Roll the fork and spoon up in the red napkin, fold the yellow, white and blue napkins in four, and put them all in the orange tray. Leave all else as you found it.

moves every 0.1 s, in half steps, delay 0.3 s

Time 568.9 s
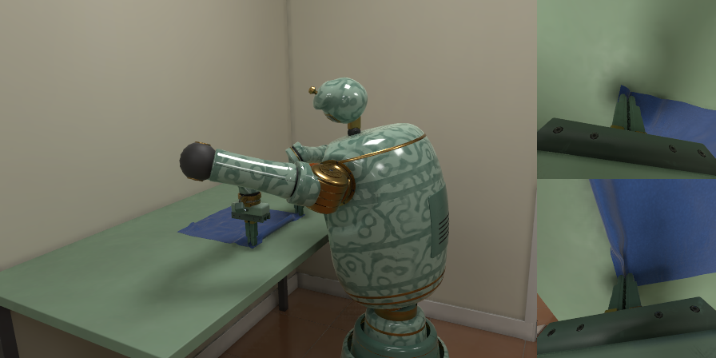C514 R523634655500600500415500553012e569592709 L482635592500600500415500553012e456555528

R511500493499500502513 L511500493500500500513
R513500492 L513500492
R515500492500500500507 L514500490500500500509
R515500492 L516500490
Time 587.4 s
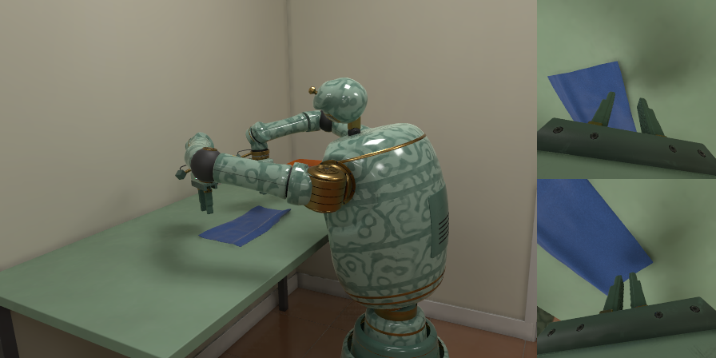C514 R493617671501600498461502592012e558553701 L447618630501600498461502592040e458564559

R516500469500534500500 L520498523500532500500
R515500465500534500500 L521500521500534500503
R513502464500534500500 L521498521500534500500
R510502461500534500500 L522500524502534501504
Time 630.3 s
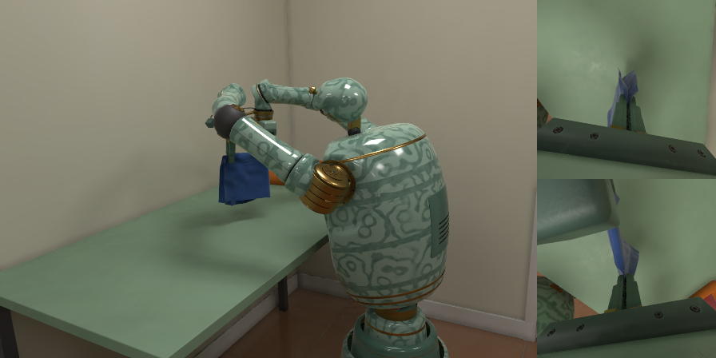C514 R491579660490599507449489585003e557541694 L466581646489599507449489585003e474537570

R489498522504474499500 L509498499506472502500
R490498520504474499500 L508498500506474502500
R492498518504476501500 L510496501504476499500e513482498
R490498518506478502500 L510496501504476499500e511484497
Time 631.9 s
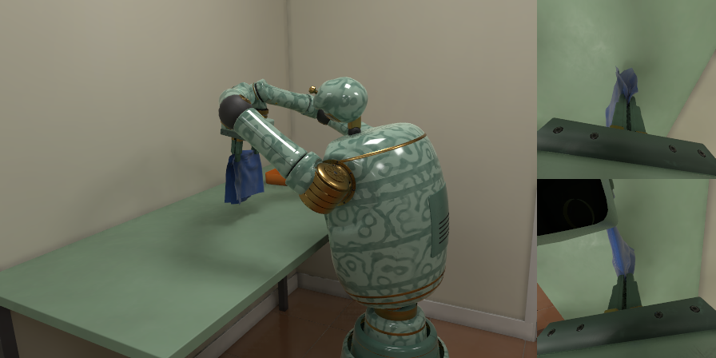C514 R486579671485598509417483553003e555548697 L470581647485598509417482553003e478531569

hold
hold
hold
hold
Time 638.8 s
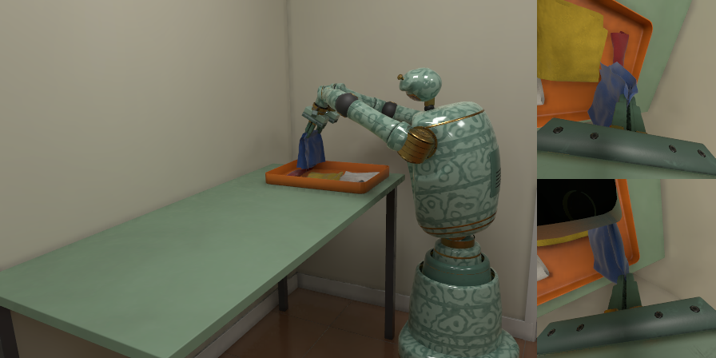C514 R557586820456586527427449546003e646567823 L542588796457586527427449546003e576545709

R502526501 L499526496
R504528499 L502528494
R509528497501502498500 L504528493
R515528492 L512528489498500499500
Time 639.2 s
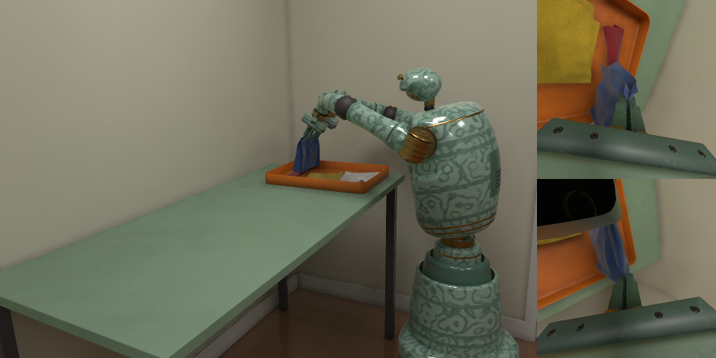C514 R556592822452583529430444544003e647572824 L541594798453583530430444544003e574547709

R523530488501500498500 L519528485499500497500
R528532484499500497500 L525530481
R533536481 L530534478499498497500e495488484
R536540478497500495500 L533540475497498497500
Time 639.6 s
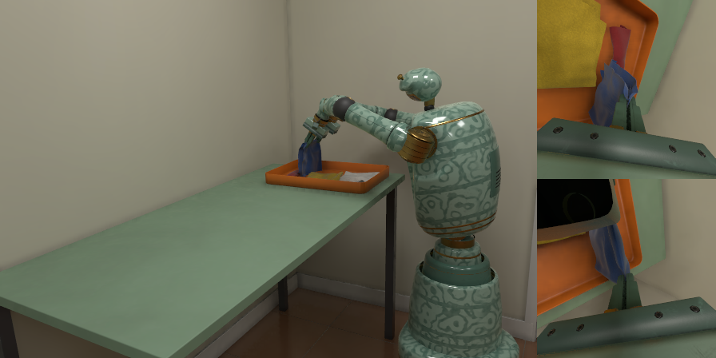C514 R558598820453583530430445544003e649575826 L543600796454584530430445545003e573548707

R541542477497500495500 L538542474497500497500
R541544475497500495500 L538542472497500495500
R541542475497502495500 L541540471497500495500
R541540475497502495500 L541538471495500496500
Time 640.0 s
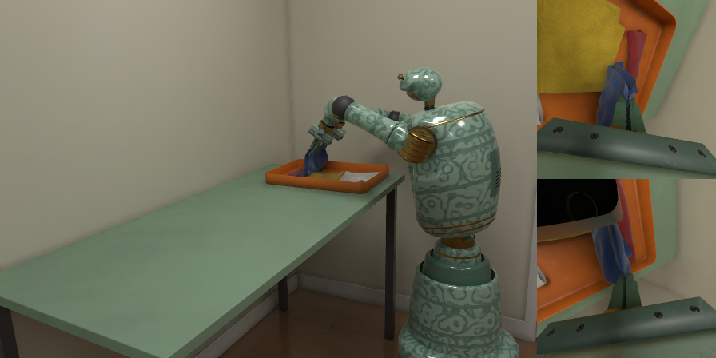C514 R565606816455585528428447545003e654578829 L550608792455585528428447545003e571546705

R543542476497500495500 L538534472497500497500
R541540475497500495500 L538532474497498495500
R541536477497500495500 L538530474497498495500
R539534477497500495500 L538528474497500497500e504492499
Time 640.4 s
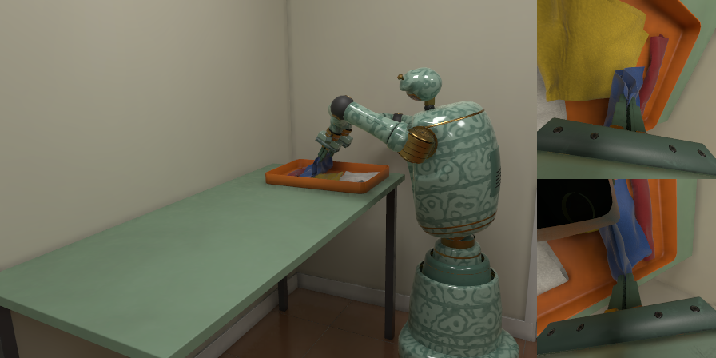C514 R573615811458587527427450546003e659581831 L558616786458587527427450547003e570546703

R539530477497500495500 L538526474497500497500e504492499
R539526477497500495500 L536524473497500495500e503494499
R536522480497500495500 L533520475497500495500
R531518482497500495500 L529514480497500497500
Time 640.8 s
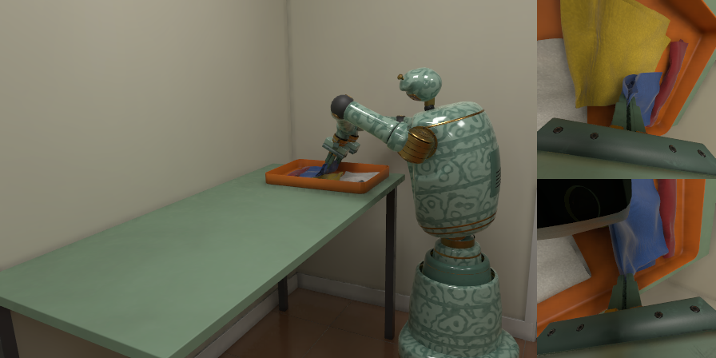C514 R582623805460588525425453547003e662584832 L567623781461589525425453547003e571545703

R525512487 L522510484497498497500
R519508491499502496500 L514508488
R513506493 L509506490499500497500
R508504494499500497500 L506502494
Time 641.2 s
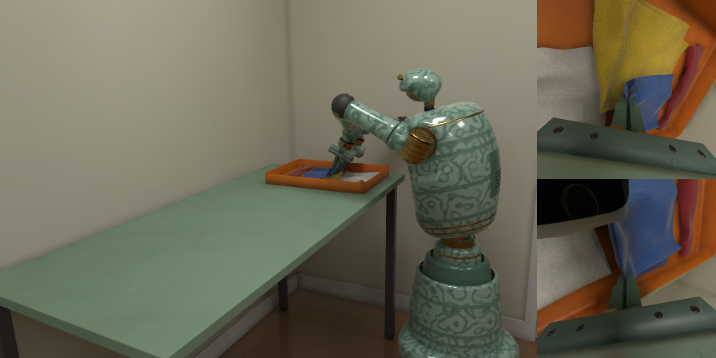C514 R587626802462590523424456548003e665585833 L572626778463590524424456548003e571544703

R507502498499500497500 L504500495499500497500
hold
hold
hold
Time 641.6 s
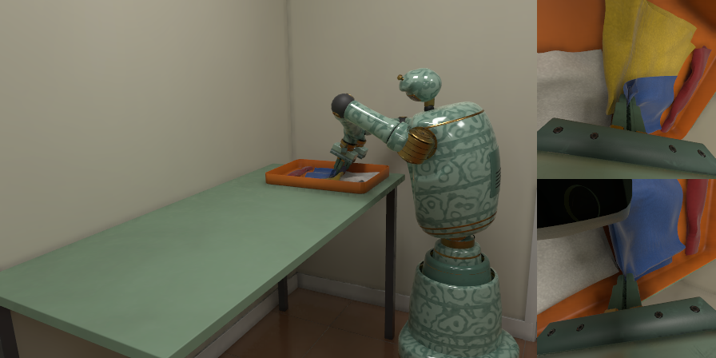C514 R589627801464591522423458548003e665585834 L573627776464591523423458548003e571544703

hold
R502498501500500500508 L501498498499500502510
L501496498499500502508
hold
hold
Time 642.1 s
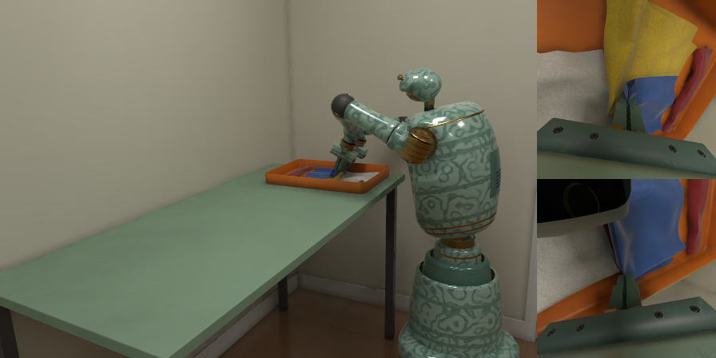C514 R589627801464591522423458548003e665585834 L573627776464591523423458549003e571544703

L500498500500500500497
hold
R503498499500500500511 L501498498500500500514
R503496499 L503496499
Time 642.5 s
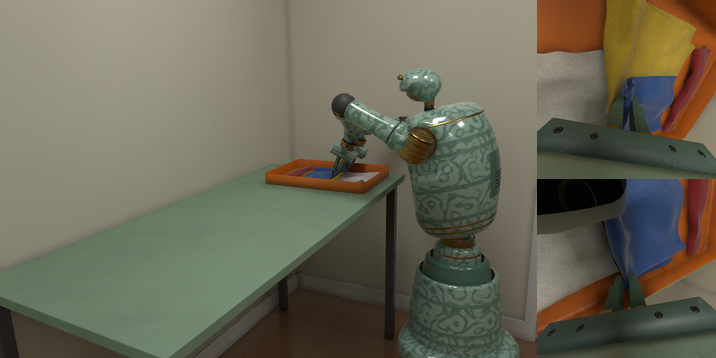C514 R589627801464591522423458549011e665585834 L573627776464591523424458549007e571544703

R503492497500500500510 L503494497500500500525
R503492497 L505492497
R508492494 L508492494
R513490492 L513490492
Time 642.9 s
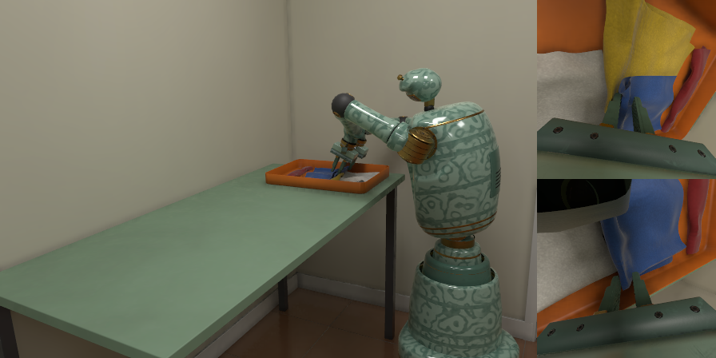C514 R589626801464591522423458549032e665584834 L574626776464591522424458549032e571543703

R519486487 L519486487
R523482480 L525482481
R525470472500500500508 L527470475500500500508
R525448468 L525448468
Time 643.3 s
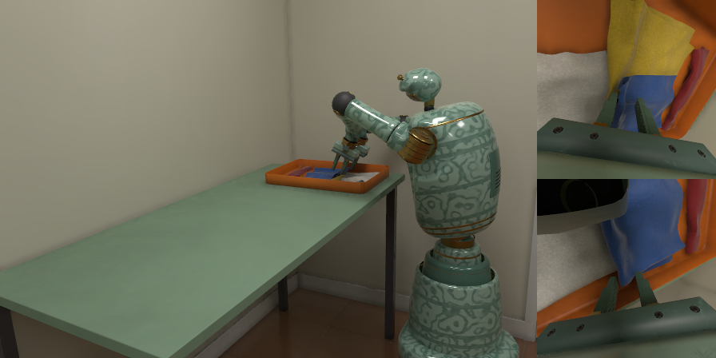C514 R592624799464591522423458549032e666583834 L577624774464591523424458549032e572541702

R517434467499500496516 L515436465497500495516
R503434471493500489500 L501434465493500487500
R491440476488500484510 L486440464491500482510
R484444476489500482500 L475444459489500482500
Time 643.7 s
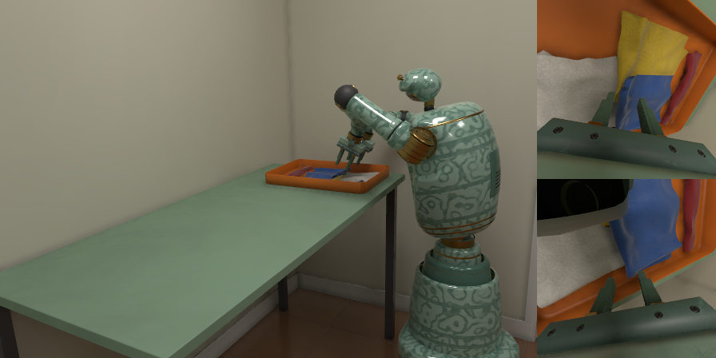C514 R597615793465591522423458548050e665574834 L580615768465591522423458549050e573533696

R482446478489500482510 L467446452489500482510
R478448476489500482500 L459450445489500482500
R480462483492500487500 L465462458490500486500
R490482493 L482482478
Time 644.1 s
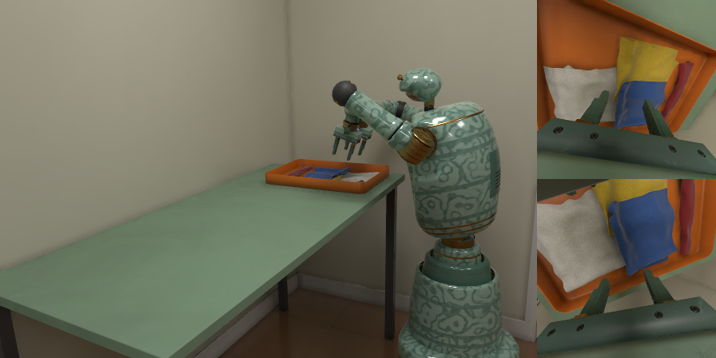C514 R594603788477596515419472551070e658563830 L576603760476596515419472551070e568531684

hold
hold
hold
B497501500
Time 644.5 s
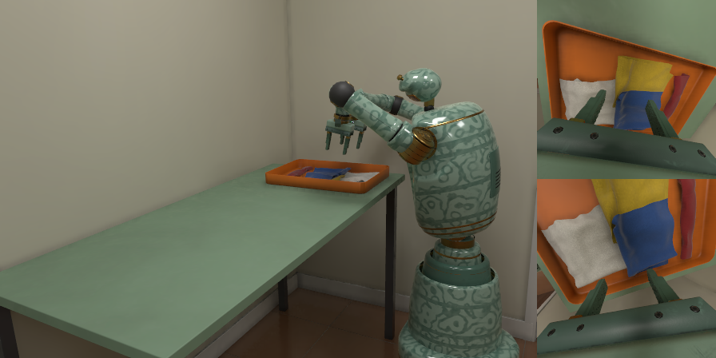C514 R591598786483598511417479552070e655559827 L571598754483598511418479553070e566531678

B489505500
B478511500
B466516501
B456520501
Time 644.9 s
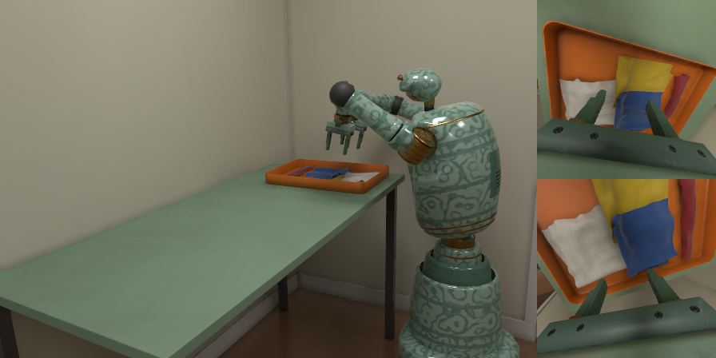C514 R593599784483598511417479552070e656559825 L572598752482598511417480553070e567531676

B448524501
B444527500
B441528501
B442527501
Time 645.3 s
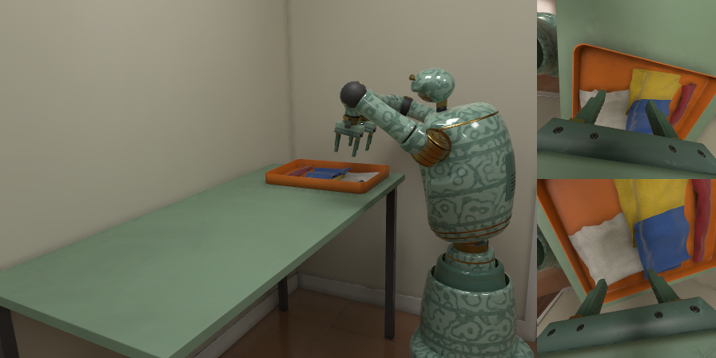C514 R604598766482598511417479552070e666559809 L584598733482598511417479552070e577531660

B445525501
B451523500
R499500502 B458520500
B469514501
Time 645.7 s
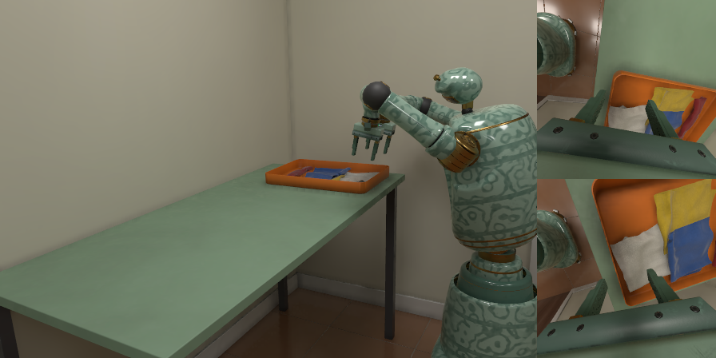C514 R616598745482598511417479552070e680559786 L596598713482598511417479552070e592531637

B481509501
hold
hold
hold
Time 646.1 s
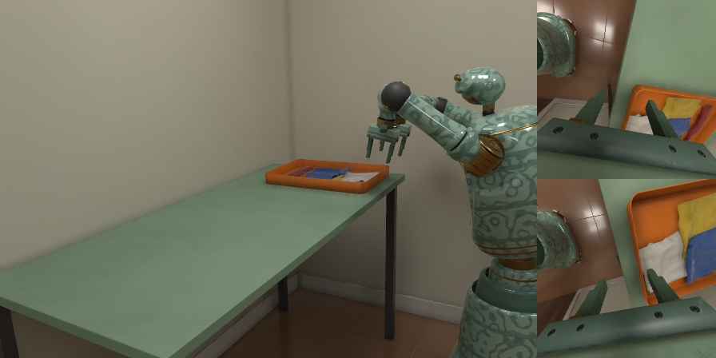C514 R625598732482598511417479552070e688559773 L605598700482598511417479552070e600531624

hold
hold
hold
hold
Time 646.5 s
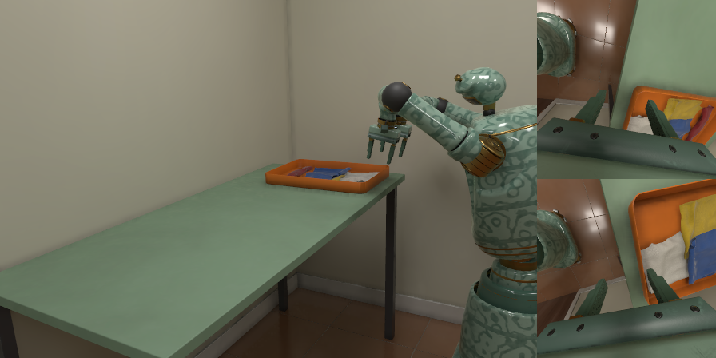C514 R624598732482598511417479552070e688559773 L604598700482598511417479552070e600531624

hold
hold
hold
hold
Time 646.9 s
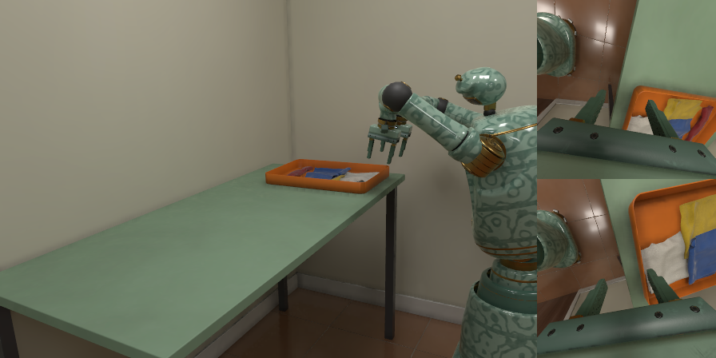C514 R624598732482598511417479552070e688559773 L604598700482598511417479552070e600531624

hold
hold
hold
hold
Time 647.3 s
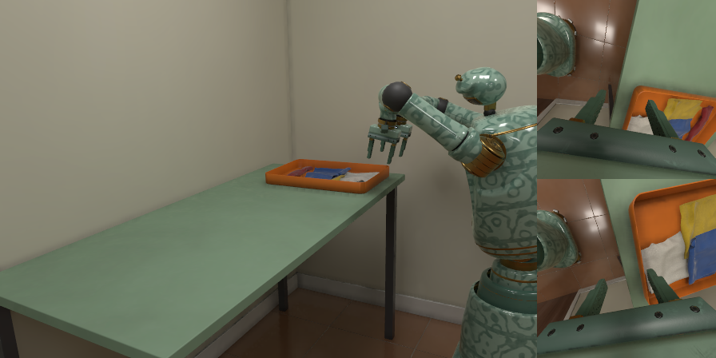C514 R624598732482598511417479552070e688559773 L604598700482598511417479552070e600531624

hold
hold
hold
hold
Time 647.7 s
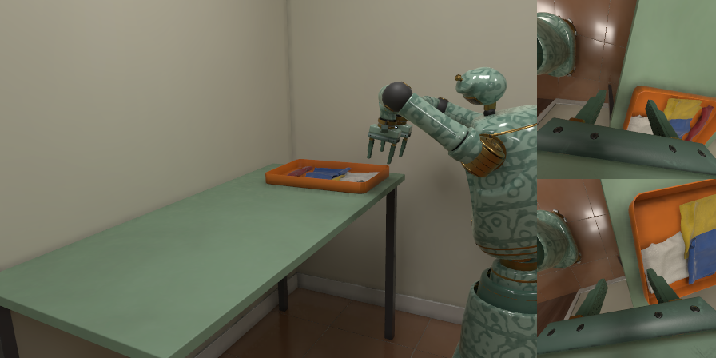C514 R624598732482598511417479552070e688559773 L604598700482598511417479552070e600531624

done
